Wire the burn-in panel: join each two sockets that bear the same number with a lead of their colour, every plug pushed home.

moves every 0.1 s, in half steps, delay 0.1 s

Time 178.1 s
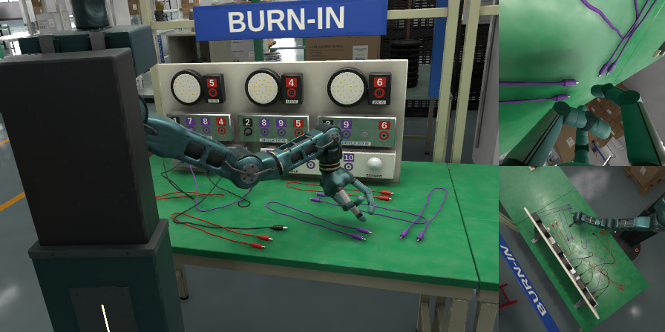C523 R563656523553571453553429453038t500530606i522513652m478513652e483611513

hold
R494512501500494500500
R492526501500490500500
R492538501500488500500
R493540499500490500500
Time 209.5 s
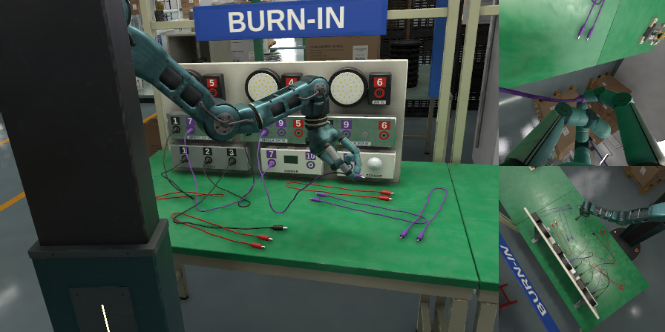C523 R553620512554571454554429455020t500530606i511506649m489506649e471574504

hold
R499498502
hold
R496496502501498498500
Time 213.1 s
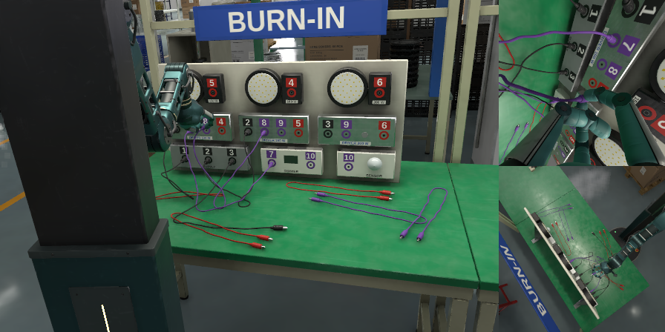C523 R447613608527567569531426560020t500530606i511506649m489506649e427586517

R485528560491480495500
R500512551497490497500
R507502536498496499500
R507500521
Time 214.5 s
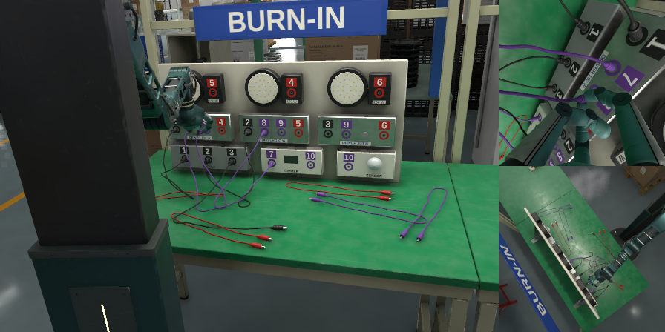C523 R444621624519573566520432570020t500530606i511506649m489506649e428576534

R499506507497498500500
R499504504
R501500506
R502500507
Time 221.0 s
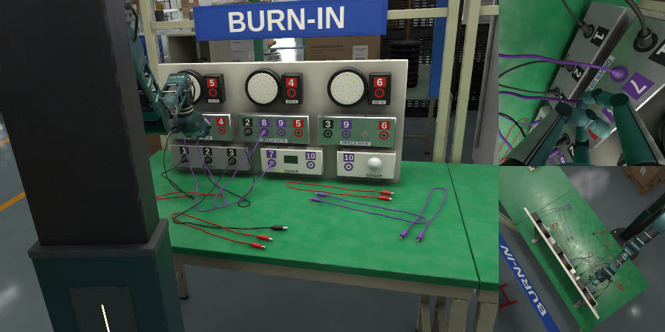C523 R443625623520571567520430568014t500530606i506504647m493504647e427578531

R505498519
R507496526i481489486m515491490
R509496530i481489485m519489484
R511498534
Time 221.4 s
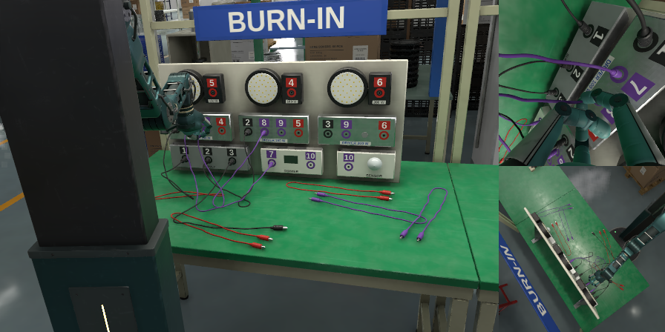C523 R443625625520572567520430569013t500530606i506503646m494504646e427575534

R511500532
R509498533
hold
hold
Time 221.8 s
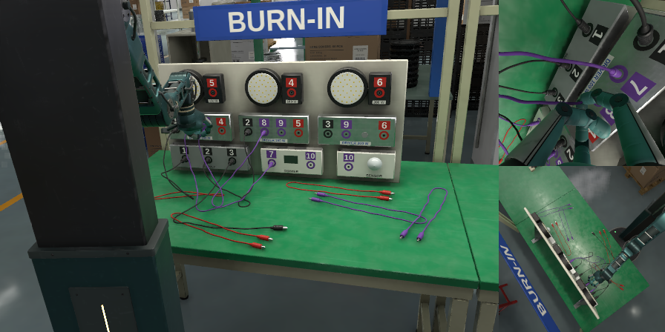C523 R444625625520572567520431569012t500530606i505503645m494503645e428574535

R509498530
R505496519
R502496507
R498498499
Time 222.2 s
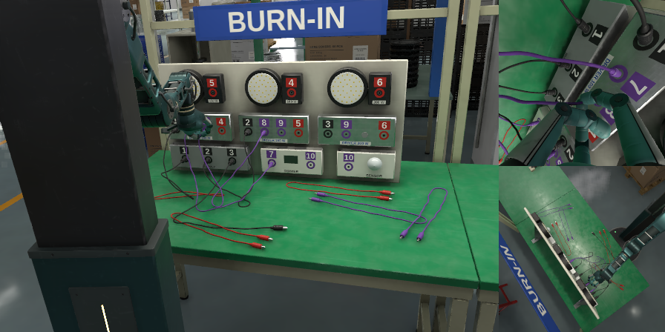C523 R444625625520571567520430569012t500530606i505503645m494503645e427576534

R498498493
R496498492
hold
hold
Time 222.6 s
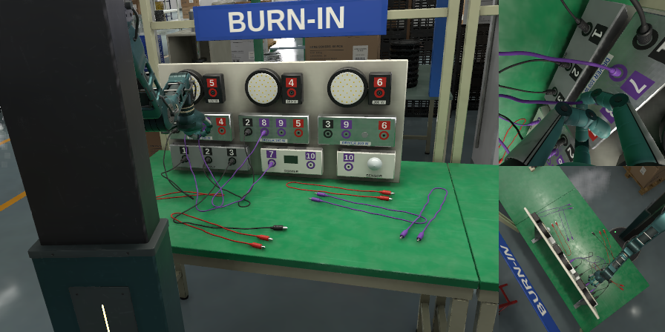C523 R444624625520571568520429568012t500530606i506503646m494503646e427577532

hold
Ri516509507m484509507
hold
Ri516509506
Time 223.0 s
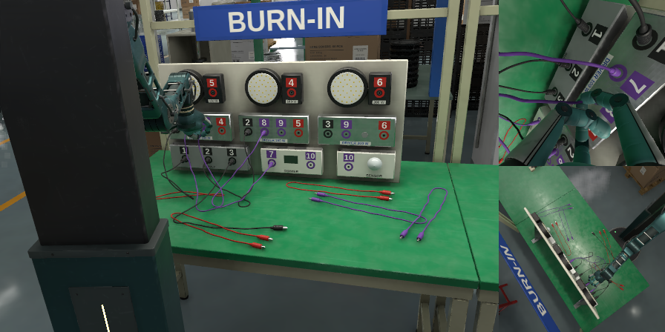C523 R444624625520571568520430568014t500530606i506504646m493504647e427577532

hold
hold
hold
hold
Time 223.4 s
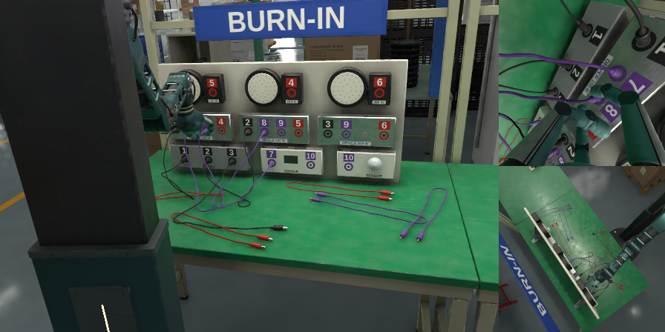C523 R443624624520571568520430568037t500530606i522513652m479512653e427577532

hold
hold
R495480481504500498500
R488462460510500498500
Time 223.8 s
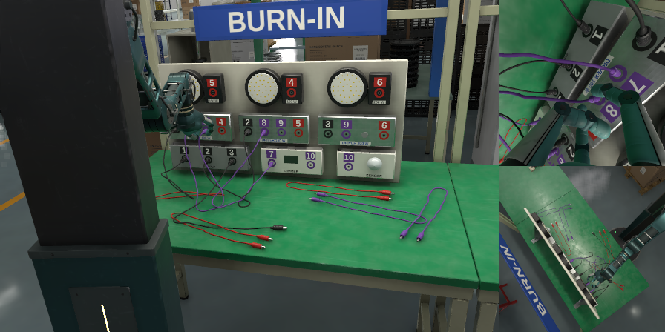C523 R443624624520571568520429568037t500530606i522513652m478512653e427578530

R478458431512500497500
R466470414510500498500
R446502421
R428534442500502500500
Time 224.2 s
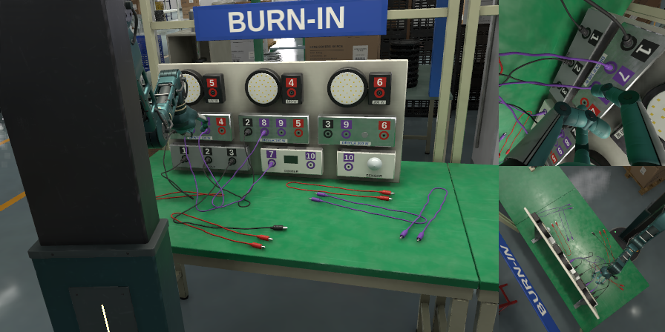C523 R439617611521566572518425563037t500530606i522513652m478512653e424585518

R416556464496502502500
R415564478493502502500
R420564485493502502500
R429558487493502502500
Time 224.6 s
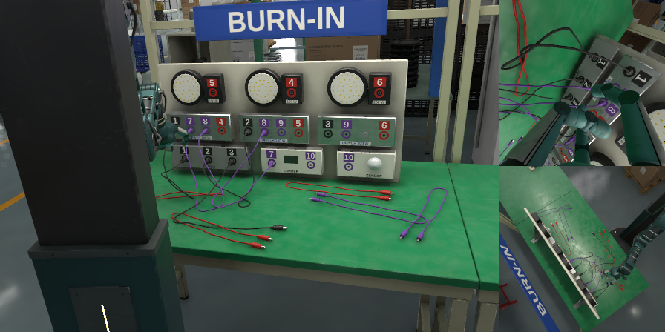C523 R420628602522568570520427565037t500530606i522513652m478512653e417589508

R442546487
R455534489496500502500
R474520494
hold
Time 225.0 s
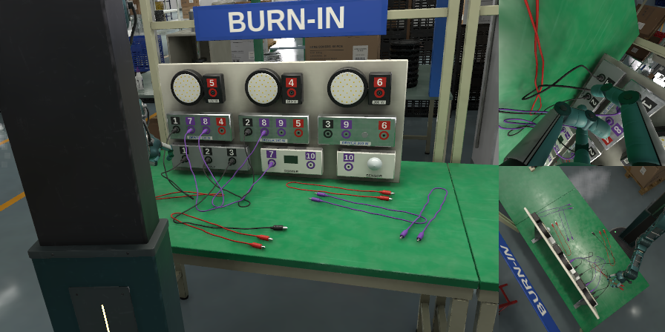C523 R409637599522570568521429567037t500530606i522513652m478512653e415589508

R500500500499500502500
hold
hold
hold
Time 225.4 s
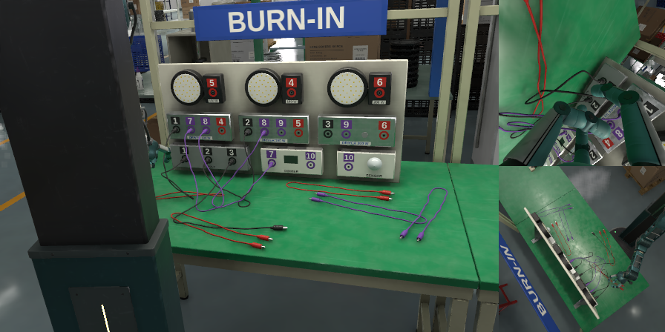C523 R408638599522571567522429567037t500530606i522513652m478512653e415589508

B500500495
B500500488
B500500477
R502500501 B500500468
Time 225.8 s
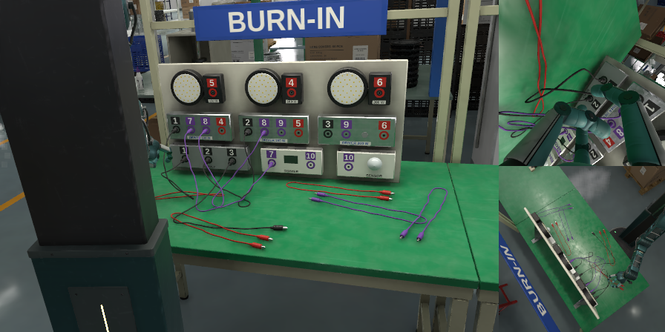C523 R411638599523571567523429567037t500530606i522513652m478512653e416589508

R503500500 B500500459
R503500500 B500500452
B500500445
B500500438
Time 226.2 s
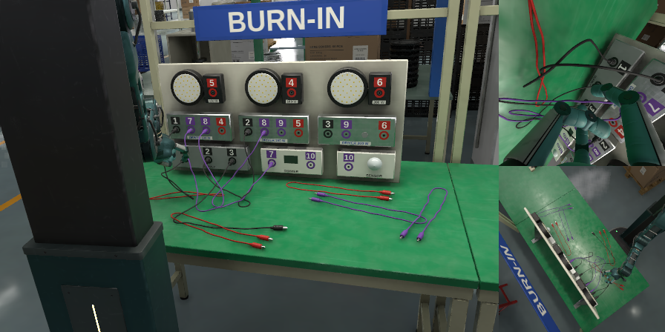C523 R429638599532571563531429564037t500530606i522513652m478512653e423589508

R503500500 B500500432
B500500427
B500500423
B500500420
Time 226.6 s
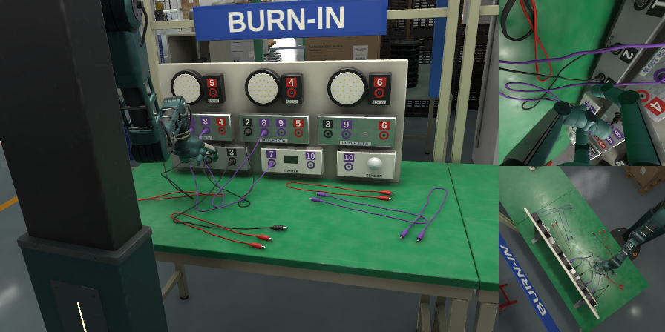C523 R457638594544571555544429556037t500530606i522513652m478512653e432589507

B500500418
B500500416
B500500416
B500500416
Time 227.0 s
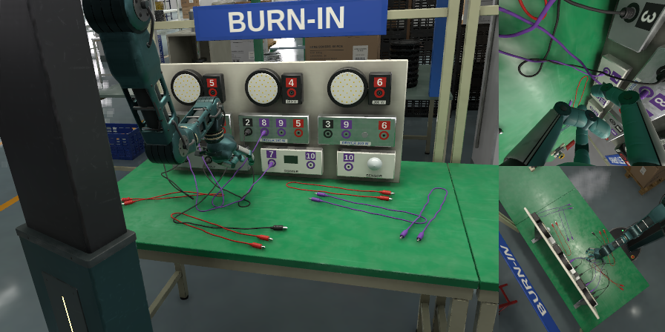C523 R488638581556571543556429544037t500530606i522513652m478512653e443589502

B500500419
R500500500 B500500421
B500500426
B500500431
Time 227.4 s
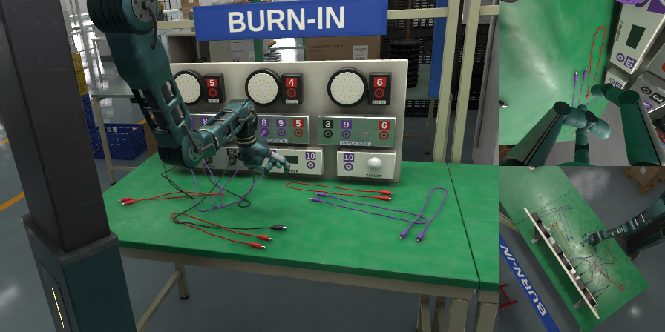C523 R514638562564571529565429529037t500530606i522513652m478512653e451589496

B500500437
B500500443
R499500502 B500500450
B500500458
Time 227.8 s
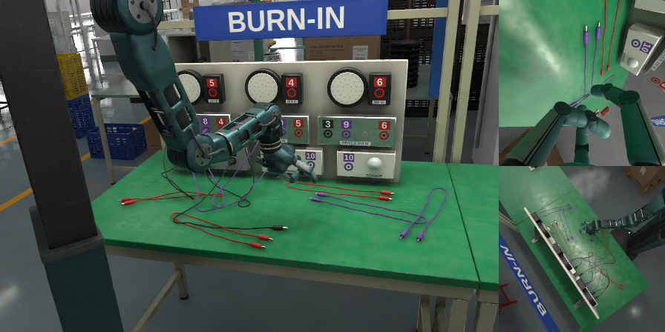C523 R531638543569571517569429517037t500530606i522513652m478512653e457589490

B500500467
B500500476
R499500502 B500500485
R497500503
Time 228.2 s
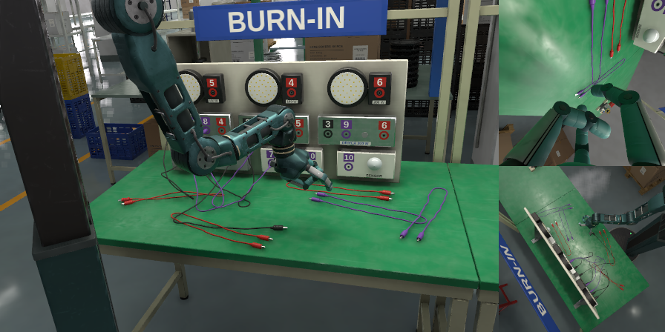C523 R538638532570571510570429511037t500530606i522513652m478512653e459589487

B508500499
B521500501
R504502501 B536500500
B547500500
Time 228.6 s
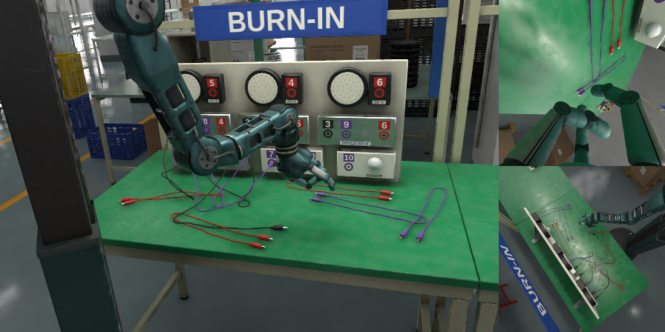C523 R541637534570570510570429510037t500530606i522513652m478512653e466589490

B556500500
B561500500
B561500500
B557500499
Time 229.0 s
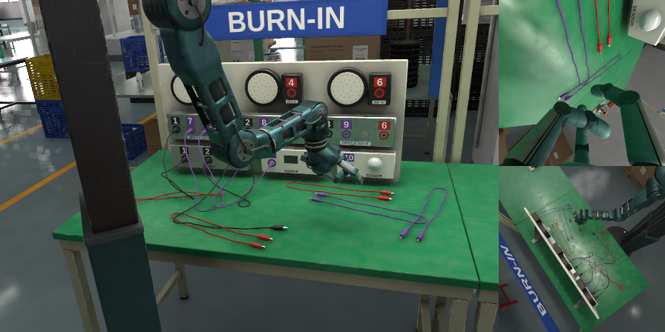C523 R566638543570571510570429510037t500530606i522513652m478512653e489589499

B549500499
B538500500
B523500500
hold
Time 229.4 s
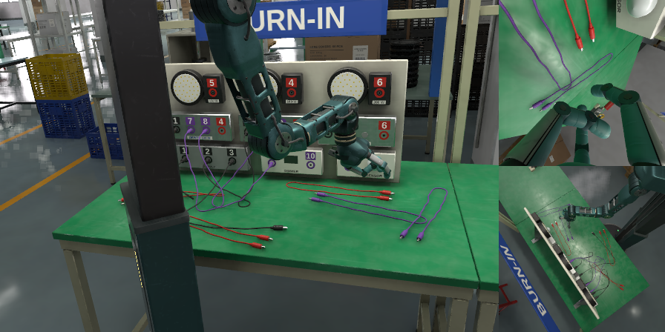C523 R583638550570571510570430510037t500530606i522513652m478512653e503589505

hold
hold
hold
hold
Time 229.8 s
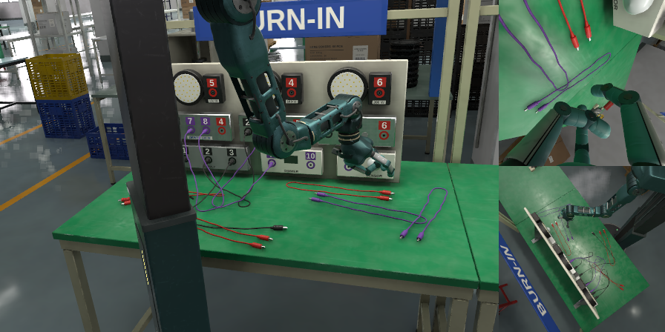C523 R583637550570571510570429510037t500530606i522513652m478512653e505589505

hold
hold
hold
hold
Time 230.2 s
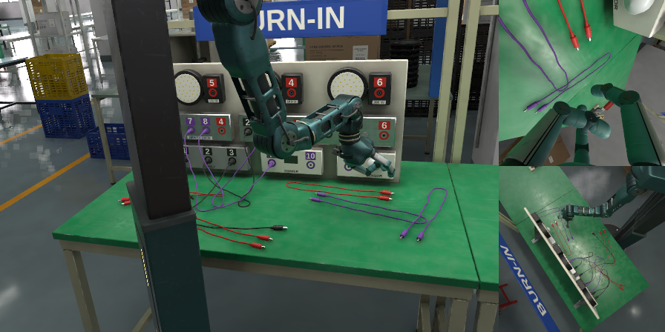C523 R584638551570571510570430510037t500530606i522513652m478512653e505589505

hold
R502498504
R509488520
R516476538
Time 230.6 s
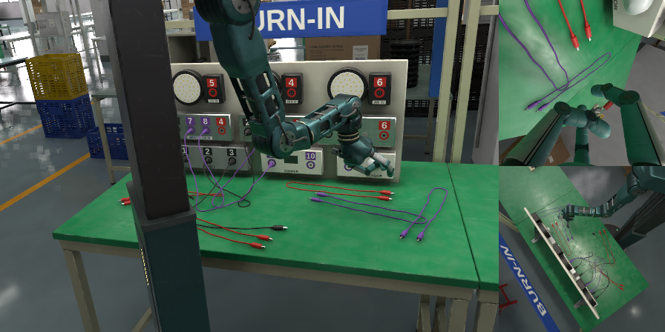C523 R584638551570571510570429510037t500530606i522513652m478512653e505589505

R521462557
R523454570
R526452572
R524456566
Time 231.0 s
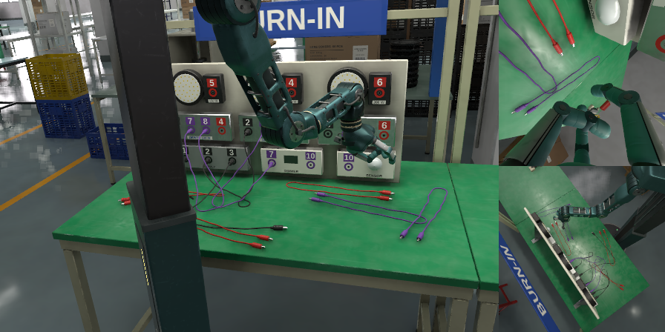C523 R588629564570571510570429510037t500530606i522513652m478512653e514583517

R522464553
R516472538
R508484522
hold
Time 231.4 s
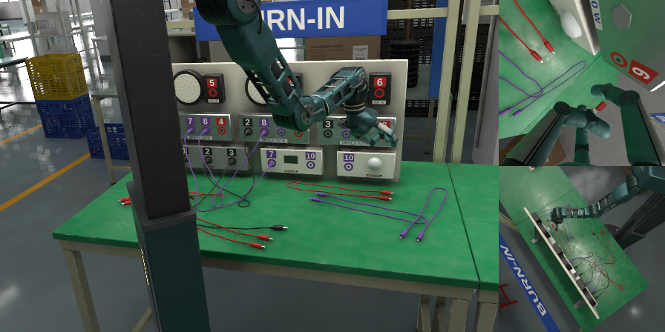C523 R593622574570571509570429510037t500530606i522513652m478512653e519577524

hold
hold
hold
R500508500e498510499
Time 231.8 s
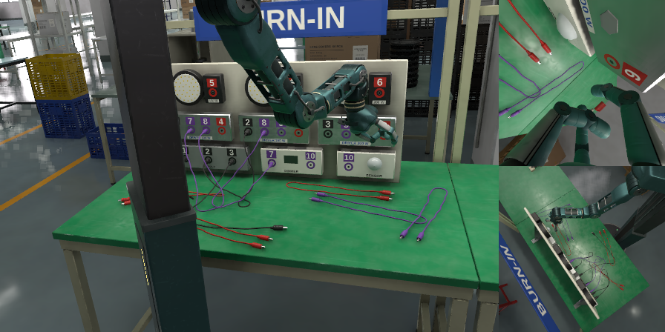C523 R593622574570571510570429510037t500530606i522513652m478512653e519577524

R500522500e498524499
R500538500e498538499
R500550500e498544499
R500554500e498546499
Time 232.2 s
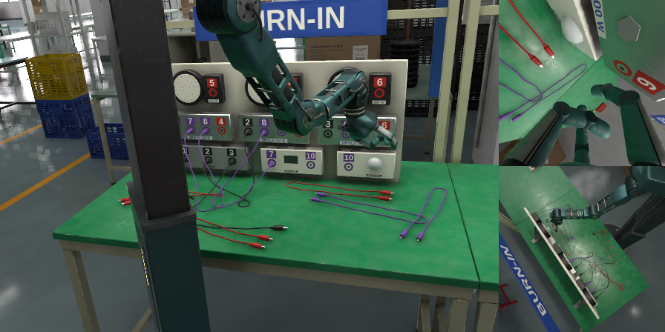C523 R593629574570571510570429510037t500530606i522513652m478512653e519584524

R500550500e498546499
R500546500e498546499
R500544500e500544500
R500542500e500544500
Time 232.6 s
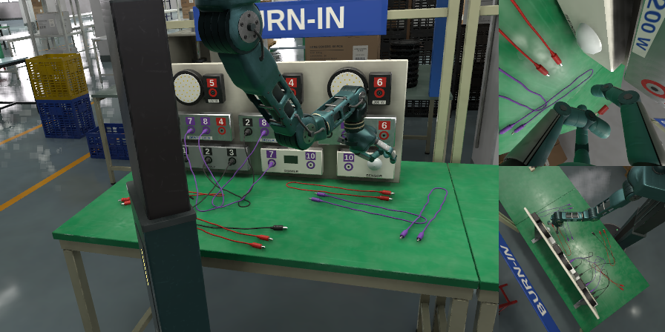C523 R593640574570571510570429510037t500530606i522513652m478512653e519594524

R500544500e500544500
R500538500e500544500
R500526500e500538500
R500510500
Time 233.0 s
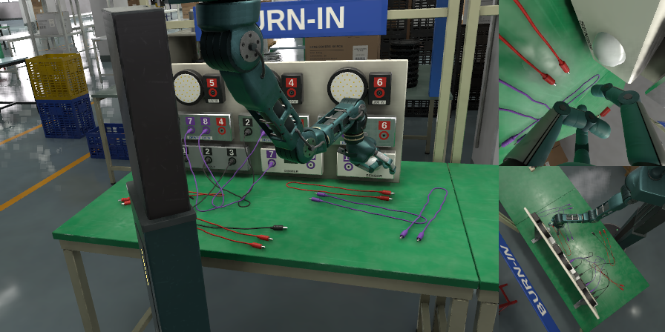C523 R592648574570571510570429510037t500530606i522513652m478512653e519603524

hold
hold
hold
R500504500
